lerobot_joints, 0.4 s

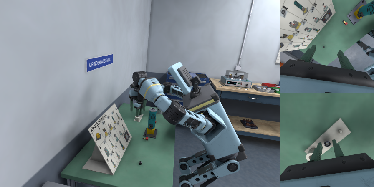R joints 134 36 -106 82 -81 80 75, 606 -233 33, 0 0 -100, -51 -86 0, 34. L joints 158 45 -92 82 -69 115 -20, 521 311 314, -1 1 -100, -87 -49 0, 72. Torso joints 292. Base. Camera 328 1367 755, 17 -94 -30, -98 -19 7
{"right_j1.pos": 134.0, "right_j2.pos": 35.9, "right_j3.pos": -106.4, "right_j4.pos": 82.0, "right_j5.pos": -80.7, "right_j6.pos": 80.5, "right_j7.pos": 74.7, "right_grip.pos": 31, "left_j1.pos": 157.7, "left_j2.pos": 45.4, "left_j3.pos": -92.0, "left_j4.pos": 82.0, "left_j5.pos": -68.6, "left_j6.pos": 114.9, "left_j7.pos": -20.1, "left_grip.pos": 66, "t1.pos": 291.5, "forward.pos": 0.0, "left.pos": 0.0, "turn_left.pos": 0.0}

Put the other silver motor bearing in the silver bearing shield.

{"right_j1.pos": 133.8, "right_j2.pos": 35.9, "right_j3.pos": -106.4, "right_j4.pos": 82.0, "right_j5.pos": -80.8, "right_j6.pos": 80.3, "right_j7.pos": 74.8, "right_grip.pos": 12, "left_j1.pos": 157.7, "left_j2.pos": 45.4, "left_j3.pos": -92.0, "left_j4.pos": 82.0, "left_j5.pos": -68.6, "left_j6.pos": 114.9, "left_j7.pos": -20.1, "left_grip.pos": 66, "t1.pos": 291.6, "forward.pos": 0.0, "left.pos": 0.0, "turn_left.pos": 0.0}
